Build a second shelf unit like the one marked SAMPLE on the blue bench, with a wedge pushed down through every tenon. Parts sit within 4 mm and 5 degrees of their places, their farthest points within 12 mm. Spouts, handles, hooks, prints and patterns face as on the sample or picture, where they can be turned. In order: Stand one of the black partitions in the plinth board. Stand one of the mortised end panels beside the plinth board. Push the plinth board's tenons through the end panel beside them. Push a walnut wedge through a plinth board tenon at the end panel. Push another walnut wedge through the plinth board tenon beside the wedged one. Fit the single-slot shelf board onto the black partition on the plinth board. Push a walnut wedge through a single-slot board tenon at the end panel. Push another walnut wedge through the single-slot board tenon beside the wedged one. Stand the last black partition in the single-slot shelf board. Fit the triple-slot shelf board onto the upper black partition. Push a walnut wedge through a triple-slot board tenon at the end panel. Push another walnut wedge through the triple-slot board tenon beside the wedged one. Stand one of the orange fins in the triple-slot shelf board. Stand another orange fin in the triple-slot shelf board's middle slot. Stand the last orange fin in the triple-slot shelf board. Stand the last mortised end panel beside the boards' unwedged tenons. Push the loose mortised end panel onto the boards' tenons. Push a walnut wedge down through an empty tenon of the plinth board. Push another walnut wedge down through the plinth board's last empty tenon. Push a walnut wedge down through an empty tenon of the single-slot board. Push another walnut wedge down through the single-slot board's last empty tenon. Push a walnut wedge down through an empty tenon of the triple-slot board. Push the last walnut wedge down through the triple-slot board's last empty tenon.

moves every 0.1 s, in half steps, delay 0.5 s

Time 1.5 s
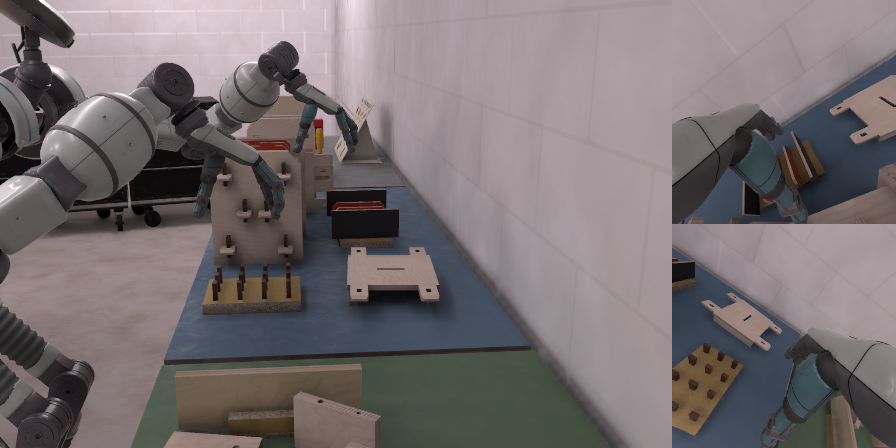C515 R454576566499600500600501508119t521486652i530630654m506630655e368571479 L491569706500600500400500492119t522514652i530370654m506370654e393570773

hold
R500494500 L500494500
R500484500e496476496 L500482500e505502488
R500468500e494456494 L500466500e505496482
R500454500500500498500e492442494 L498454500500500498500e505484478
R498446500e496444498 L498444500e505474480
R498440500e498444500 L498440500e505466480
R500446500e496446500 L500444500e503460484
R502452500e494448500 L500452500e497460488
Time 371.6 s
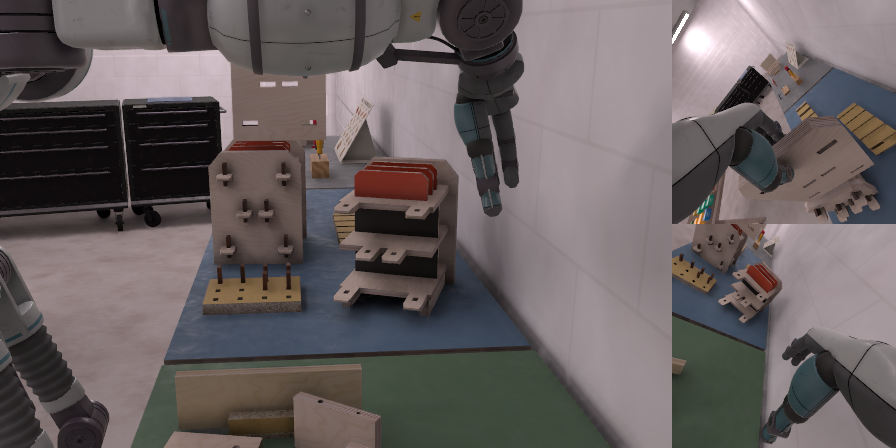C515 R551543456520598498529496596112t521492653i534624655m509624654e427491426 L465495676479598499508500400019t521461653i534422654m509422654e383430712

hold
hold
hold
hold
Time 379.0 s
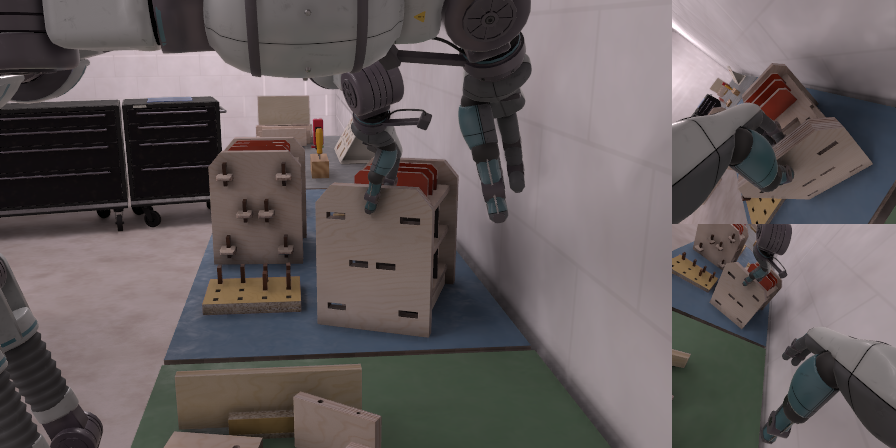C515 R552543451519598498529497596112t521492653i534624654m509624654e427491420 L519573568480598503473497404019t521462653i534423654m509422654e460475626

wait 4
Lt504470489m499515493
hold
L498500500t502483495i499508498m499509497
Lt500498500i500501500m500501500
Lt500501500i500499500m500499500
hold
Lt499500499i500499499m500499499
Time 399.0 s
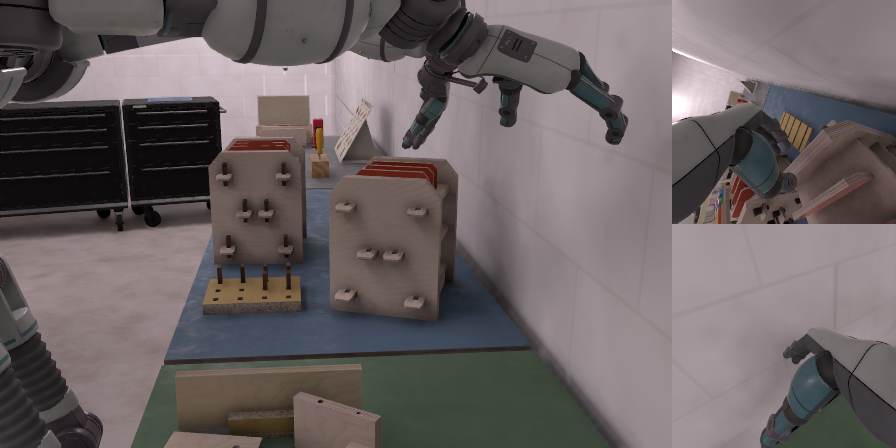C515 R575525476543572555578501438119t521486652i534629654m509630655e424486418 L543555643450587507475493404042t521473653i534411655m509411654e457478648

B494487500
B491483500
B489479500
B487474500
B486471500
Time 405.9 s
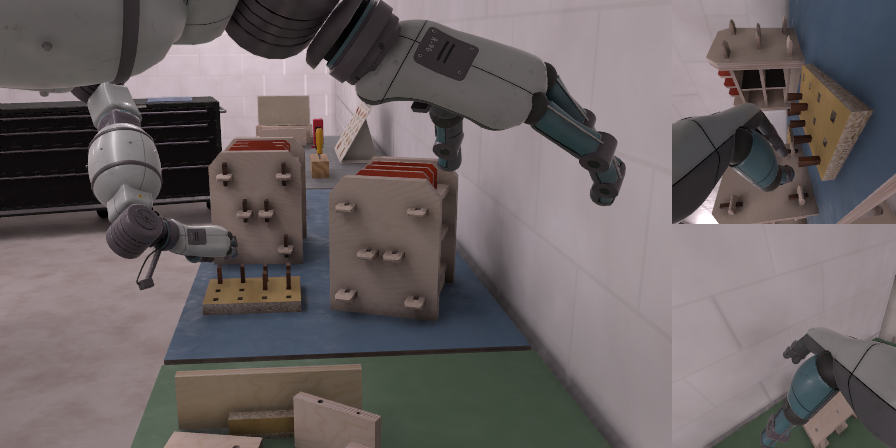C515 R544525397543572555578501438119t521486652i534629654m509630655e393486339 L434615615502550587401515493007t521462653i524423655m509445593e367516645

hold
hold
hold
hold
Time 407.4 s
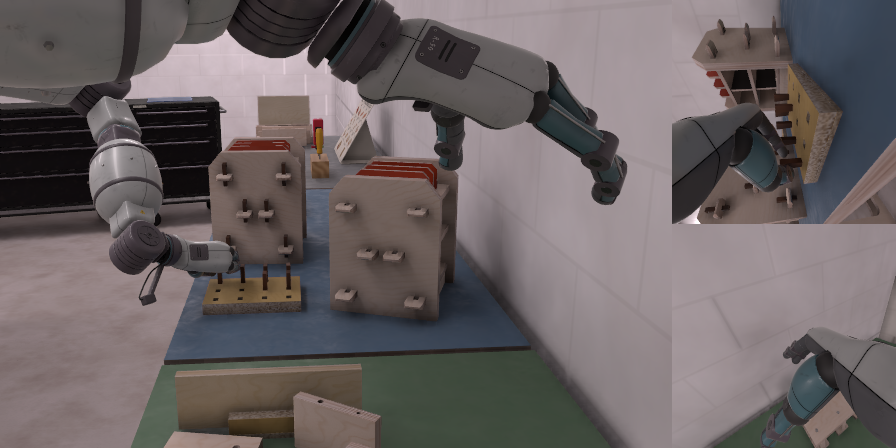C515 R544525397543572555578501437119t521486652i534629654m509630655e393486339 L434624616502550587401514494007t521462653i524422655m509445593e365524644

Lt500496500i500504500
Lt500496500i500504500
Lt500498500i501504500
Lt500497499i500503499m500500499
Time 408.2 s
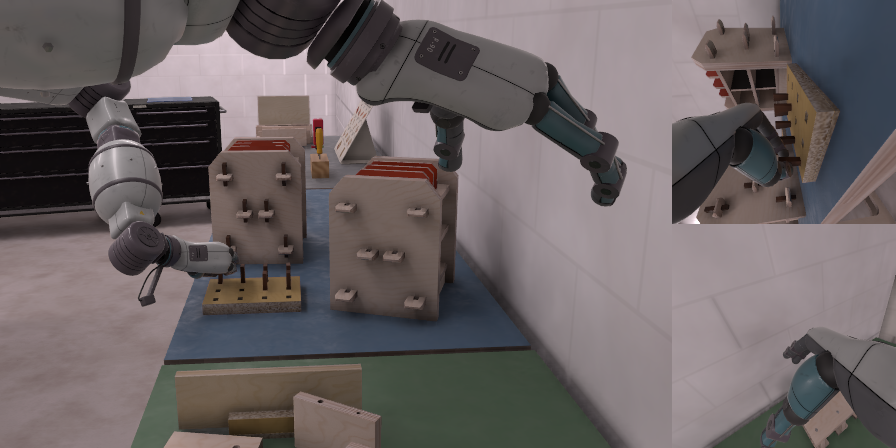C515 R544525397543572555578501438119t521486652i534629654m509630655e393486339 L434624616502550586401514493000t521455653i524428655m509445593e365524644

Lm500500496
Lt501490497m500500496
hold
Lm500500496
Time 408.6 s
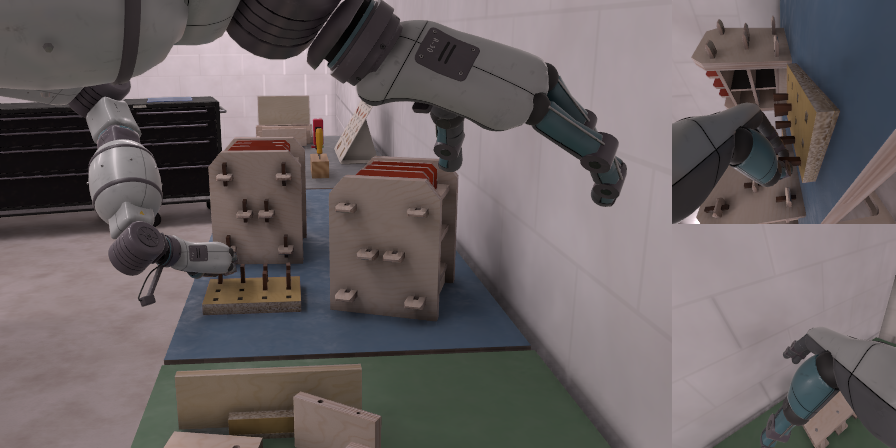C515 R544525397543572555578501438119t521486652i534629654m509630655e393486339 L434624616502550586401514493000t522454653i524429654m509445590e365524644

L500488500t502486495i502514495
L500466500t502485495m500500496e473498513
L502446498i502515495m500499497e465494518
L502438494e473484517
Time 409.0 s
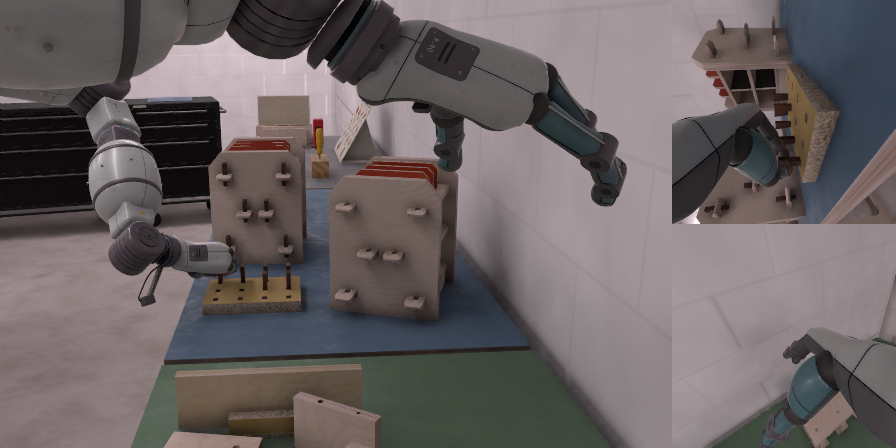C515 R544525397543572555578501438119t521486652i534629654m509630655e393486339 L434624616502550586401514493000t522453653i525429655m509445585e365524644

L517448473500502500500
L541470442502504502500
L558494417502506504500e580518454
L567502407502506504500e593520443
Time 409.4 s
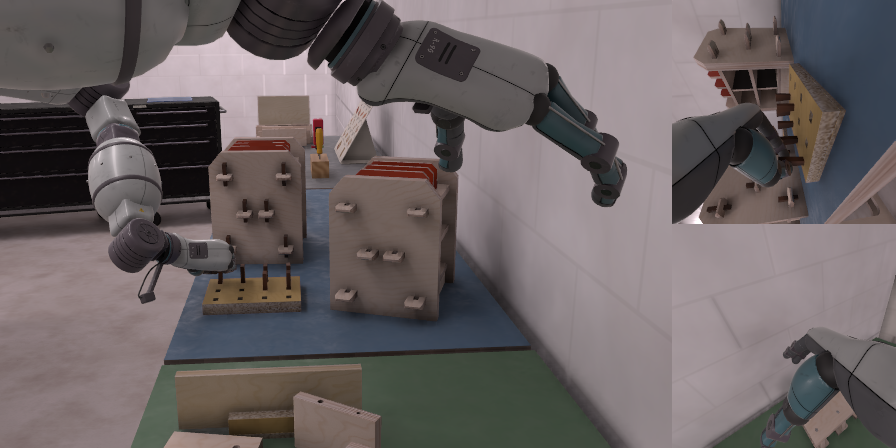C515 R544525397543572555578501438119t521486652i534629654m509630655e393486339 L434621616502550587401514494000t522453652i525429655m509445581e363523645

L571500409504506504500e589518438
L573500412502506506500e585520436
L574498416502506504500e579516436
L578500418502506504500e575514436
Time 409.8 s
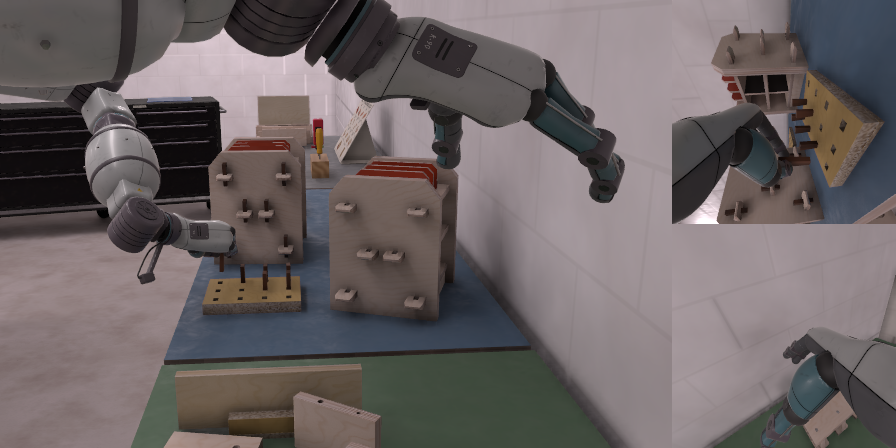C515 R543525397543572555578501438119t521486652i534629654m509630655e393486339 L438612610503550586401514495000t522453653i525429655m509444579e363522645

L586498422502508504500e569510433
L588500426500508506500e565506435
L592500433502508506500e559504437
L595500439502508506500e555502437
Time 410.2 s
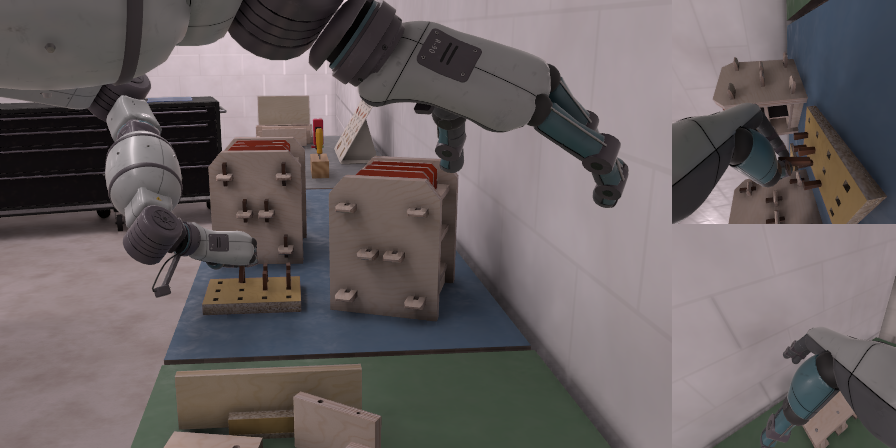C515 R544525397543572555578501437119t521486652i534629654m509630655e393486339 L452612592504549587401510499000t522453653i525429655m509444579e381526633

L599500447502510504500e551498437
L603500453500510504500e545498440
L606500461500510506500e541498442
L610500470500510506500e537496444
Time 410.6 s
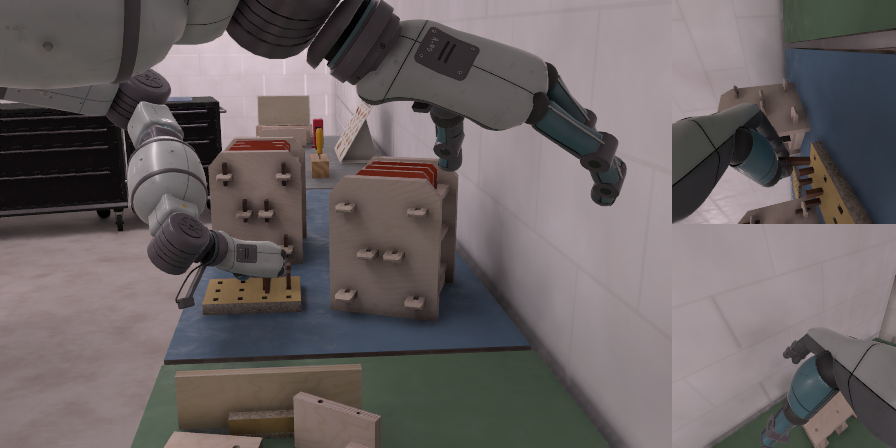C515 R544525397543572555578501437119t521486652i534629654m509630655e393486339 L468612576506548588400507503000t522453653i525429655m509444579e396528619

L611500480502510506500e535496444
L613500486502510504500e533498446
L613500492502512506500e529498445
L612500498502514506500e527498447
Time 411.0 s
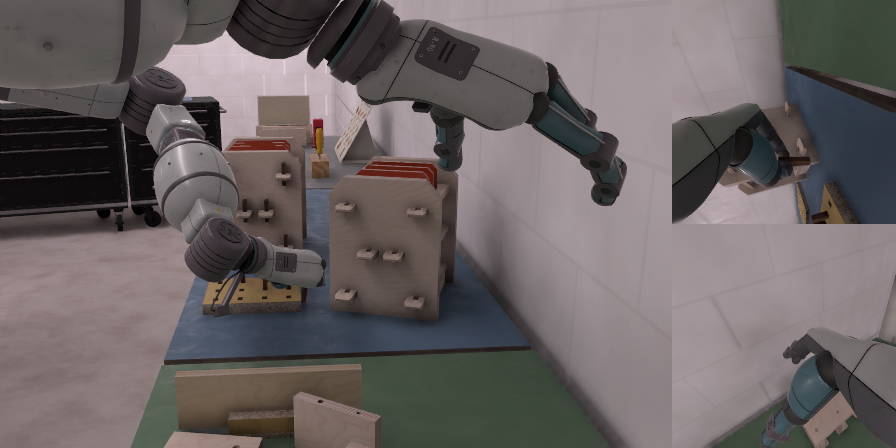C515 R544525397543572555578501437119t521486652i534629654m509630655e393486339 L488612564509546588400503509000t522453653i525429655m509444579e407529606

L612496510502516508500e520496453
L605502527501518510500e516498463
L584502546503518512500e507494484
L555502563503518510500e497490514
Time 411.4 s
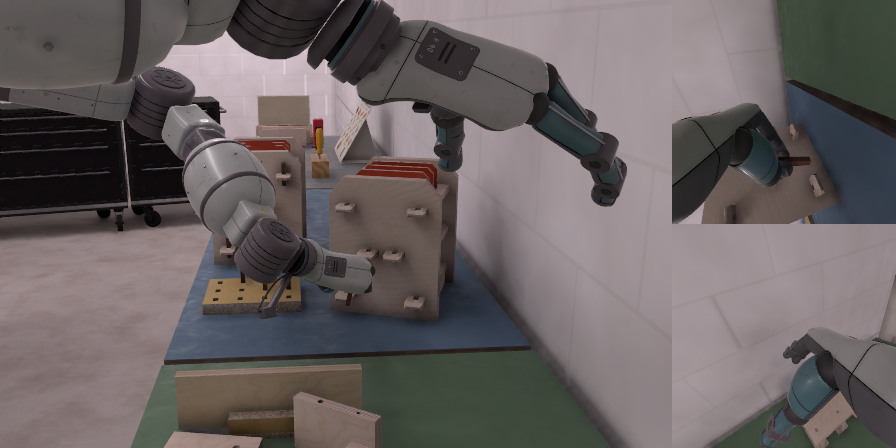C515 R544525397543572555578501437119t521486652i534629654m509630655e393486339 L511612559511545588401498514000t522453653i525429655m509444579e415528593

L527504563502514508500
L513504553
L506502530
L501502512500502500500
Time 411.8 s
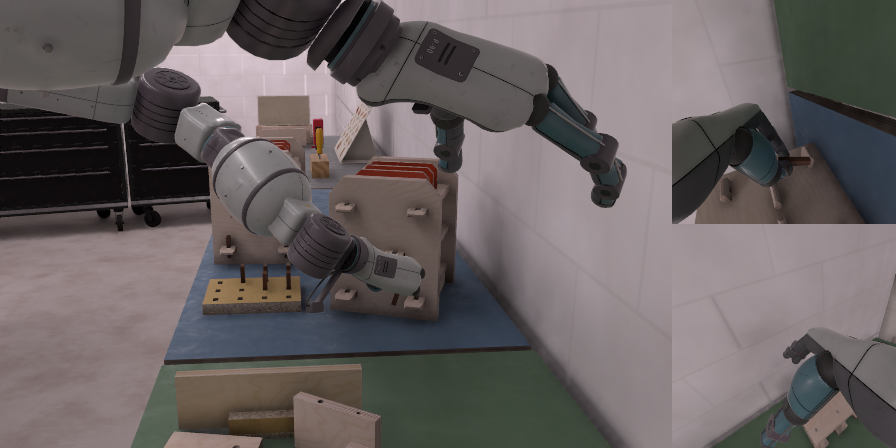C515 R544525397543572555578501437119t521486652i534629654m509630655e393486339 L533612560516545588403491523000t522453653i525430655m509444579e420528581

L500502502
hold
hold
hold
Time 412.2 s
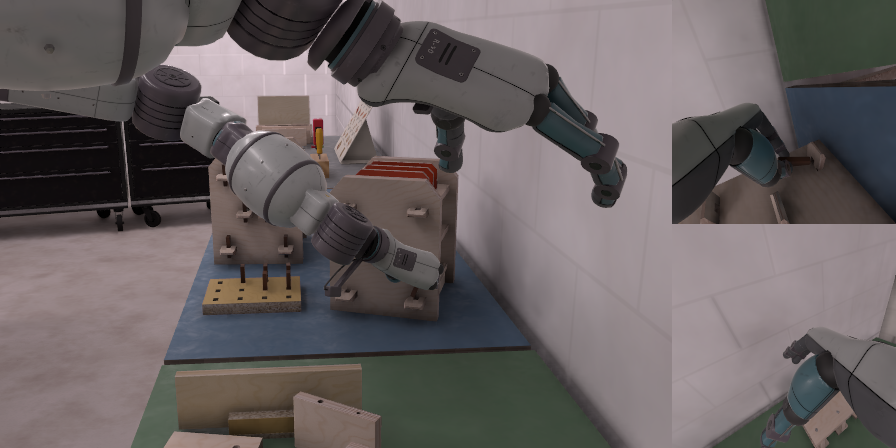C515 R544525397543572555578501438119t521486652i534629654m509630655e393486339 L542612571521544587406485531000t522453653i525430655m509444579e420527584

L498506502502502492500t503484495i502516494
L498512500505504486500
L498516500503504488500t503483494
L502510500
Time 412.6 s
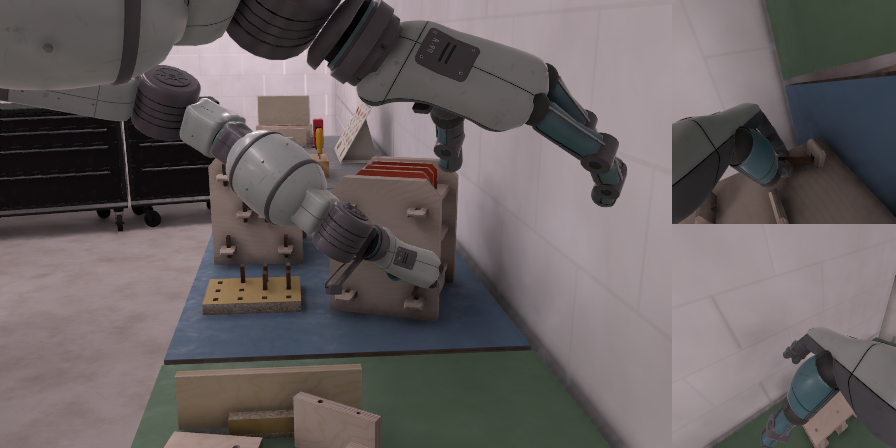C515 R544525397543572555578501437119t521486652i534629654m509630655e393486339 L542612572522544587406485531000t522453653i525430655m509444579e419527585

L506502500
L506504496
L506502496500500496500
L502502498498500492500
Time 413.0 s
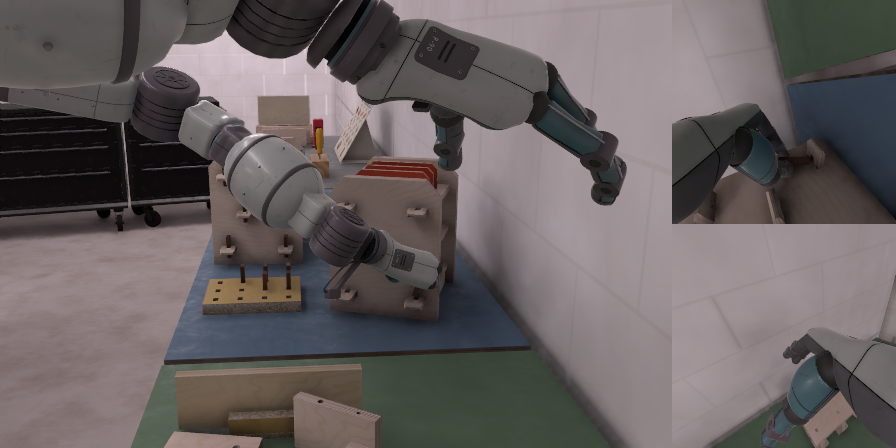C515 R544525397543572555578501438119t521486652i534629654m509630655e393486339 L542613572525542587406488532000t522453653i524430655m509444579e419529585

L496500502495500482500
L488500503493500476500
L484504505491500474500e485510525
L484504505493500474500
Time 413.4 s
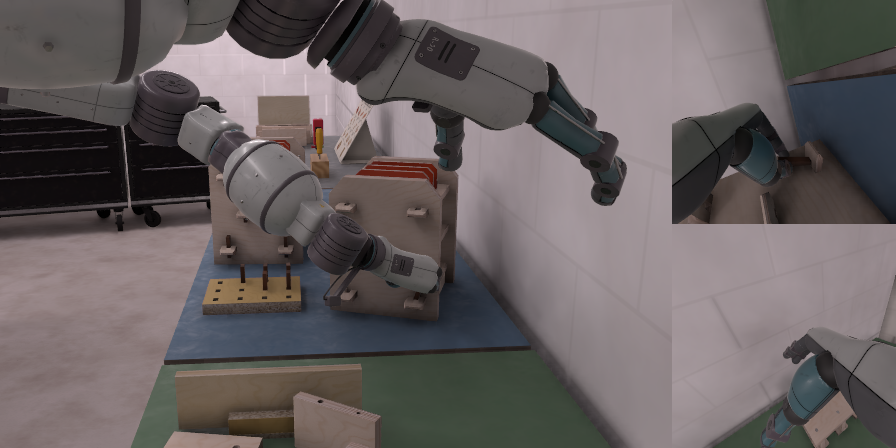C515 R544525397543572555578501438119t521486652i534629654m509630655e393486339 L543615572527541587406491533000t521453653i524429655m509444579e419530584

L486506507493500474500
L486510503495500478500
L490514503497500486500
L494516504498500494500t506484494i503517493
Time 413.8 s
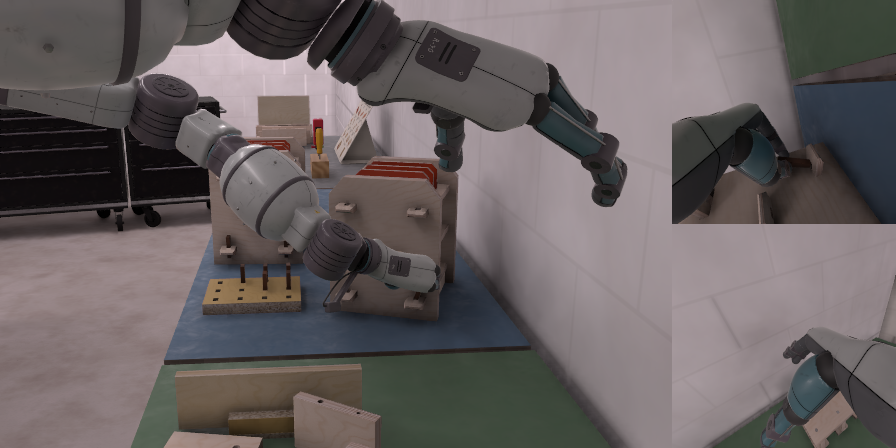C515 R544525397543572555578501438119t521486652i534629654m509630655e393486339 L542615572531541586406502533000t520453653i524429655m509444579e417532587

L498516502
L498516502
L500510502
L500502504t508486496i503519493
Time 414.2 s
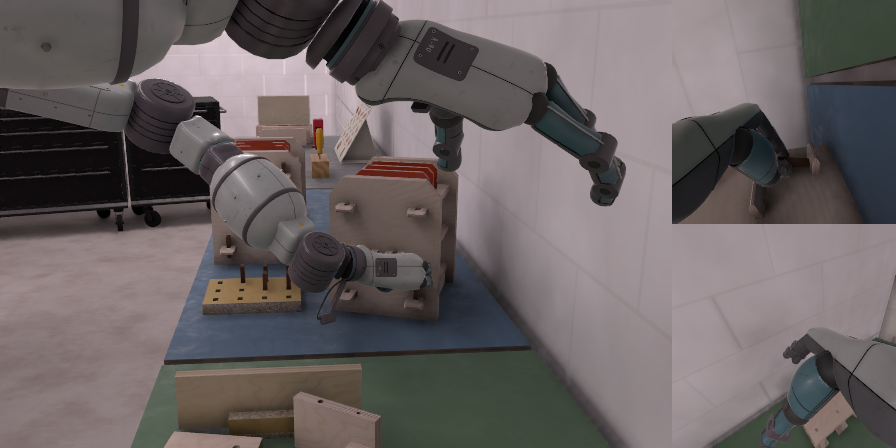C515 R544525397543572555578501438119t521486652i534629654m509630655e393486339 L540615573537539584407520532000t520453652i524429655m509444579e414535590

hold
L500502504500500500500
hold
hold
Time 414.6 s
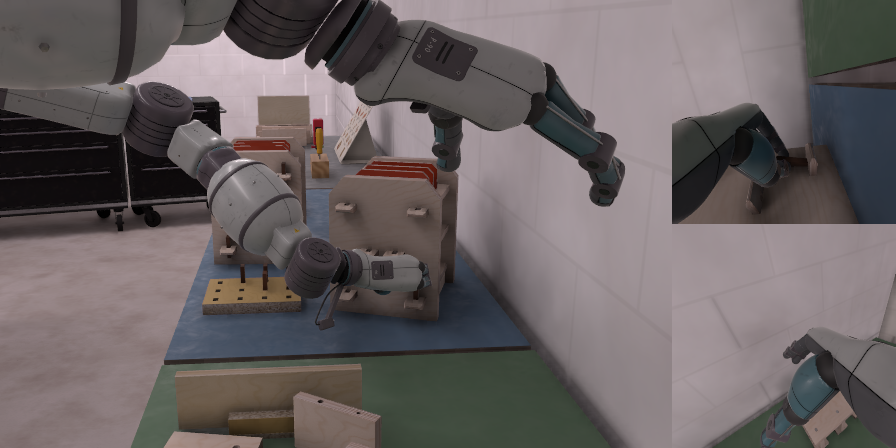C515 R543525397543572555578501437119t521486652i534629654m509630655e393486339 L539616573539538584408523532000t519451652i524428655m509444579e414536591

hold
L504498504500500506500
L506492504501500510500t509485495i503517494
L508492504501498514500
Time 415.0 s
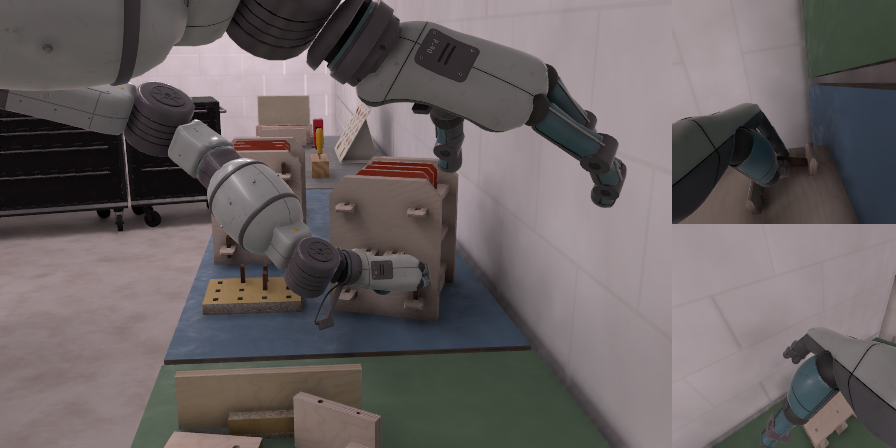C515 R544525397543572555578501438119t521486652i534629654m509630655e393486339 L539615573539538584408523532000t519452652i524429654m509444579e414536591

L508494500501496518500
L506496498501496520500e513480485
L506498496501498520500
L508500496501498518500
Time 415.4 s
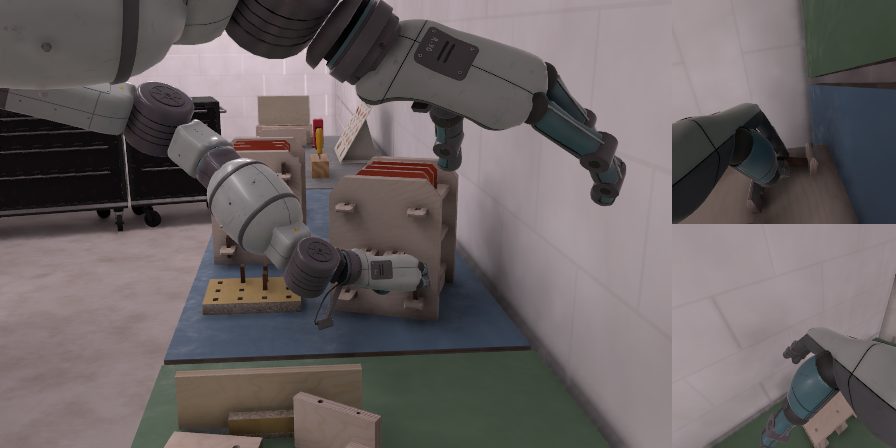C515 R544525397543572555578501438119t521486652i534629654m509630655e393486339 L539615573539539584408522532000t520452652i524429654m509444579e414536591

L508500498501498518500t504483494
L506500496501498516500
L504500498501500512500
L502500498500500506500
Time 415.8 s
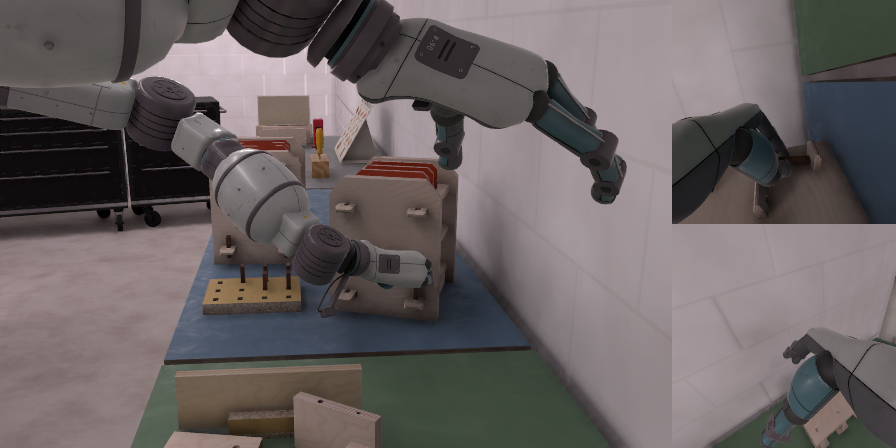C515 R544525397543572555578501438119t521486652i534629654m509630655e393486339 L540614573532542585405511531000t523453653i525430654m509444579e415533590

hold
hold
hold
L502502500509504510500
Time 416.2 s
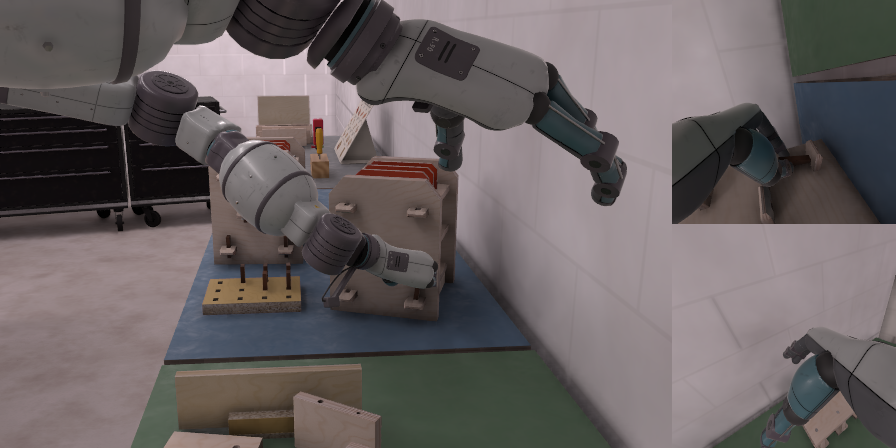C515 R544525397543572555578501438119t521486652i534629654m509630655e393486339 L541614573526544586405498530000t523453653i525430655m509444579e417530587

L504502498517506521500
L506504496513504517500
hold
L504508500
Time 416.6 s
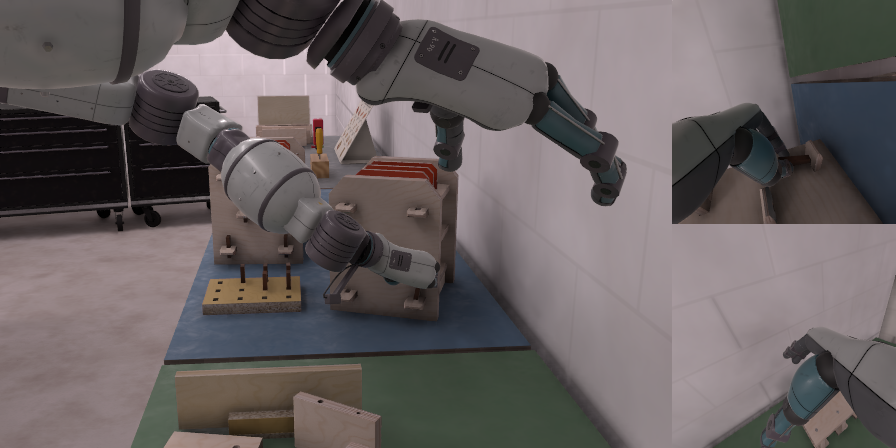C515 R544525397543572555578501438119t521486652i534629654m509630655e393486339 L541614573525545586405496530000t523453653i525429655m509444579e418530587

L506504500
L506504500498500496500
L502502500496502492500
L496502502495502484500e493500518
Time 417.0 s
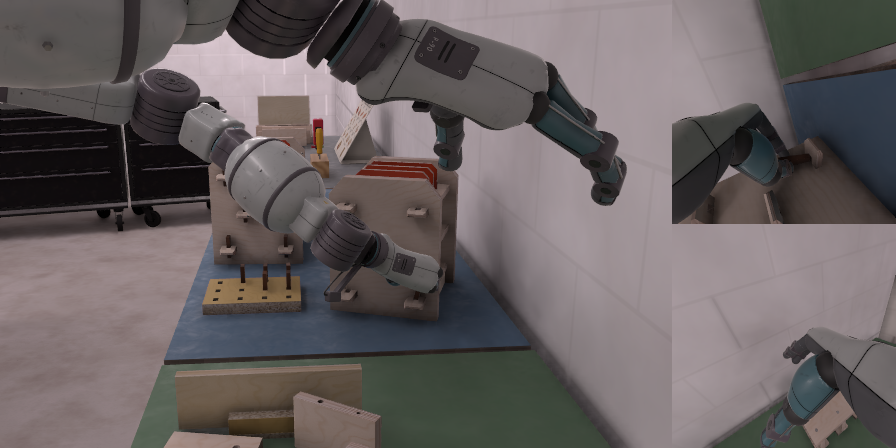C515 R544525397543572555578501437119t521486652i534629654m509630655e393486339 L542614572523540589406484532000t523453653i525430655m509444579e419529583

L490502503493500476500
L486504505493500472500
L484506505493500474500
L484510505493500476500
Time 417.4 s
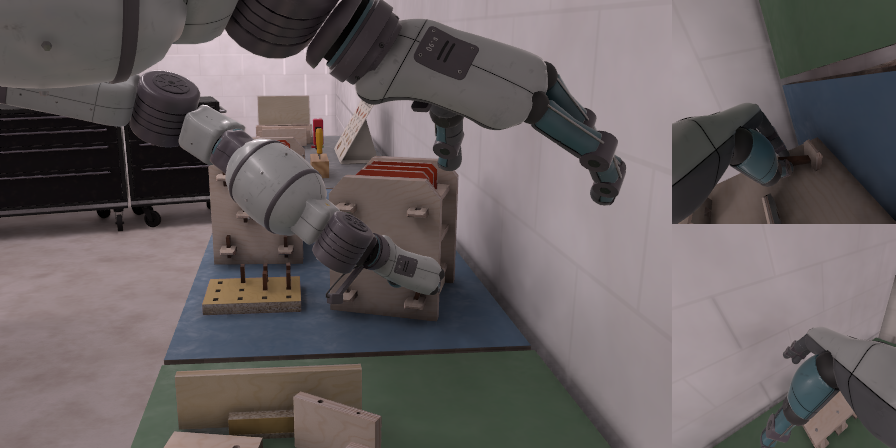C515 R544525397543572555578501438119t521486652i534629654m509630655e393486339 L543615572524540588406486531000t522453653i525430655m509444579e419530582

L486514505493500478500
L490518505497500486500
L496522506498500494500
L498514504
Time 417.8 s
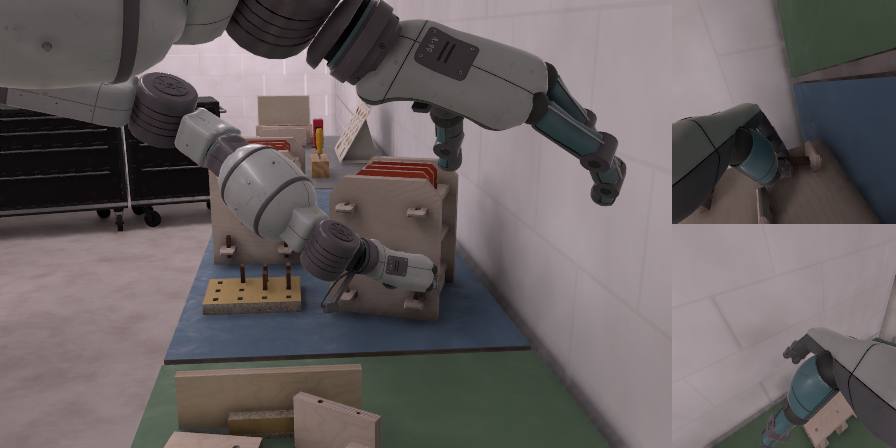C515 R544525397543572555578501438119t521486652i534629654m509630655e393486339 L541615573530540587405502532000t522453653i525429655m509444579e417531586

L498506504500500500500
L502494504
L502494506
hold
